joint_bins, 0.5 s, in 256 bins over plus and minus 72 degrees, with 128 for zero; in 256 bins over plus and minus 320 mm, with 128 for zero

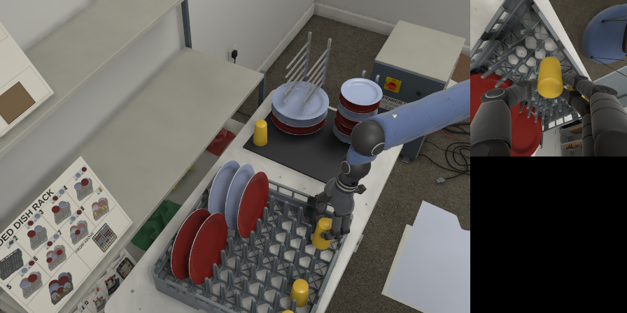R joints 98 53 -103 128 -70 -2 5, 616 -204 955, 8 19 -98, -93 36 -1, 38, tips 0 -30 177, 15 33 178, -15 29 178. Torso joints 719. Base. Camera 168 545 2219, 50 -43 -75, -67 -74 -1

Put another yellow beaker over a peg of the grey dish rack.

117 127 123 123 136 116 121 39 128 129 128 128 127 128 128 128 128 129 128 128 128
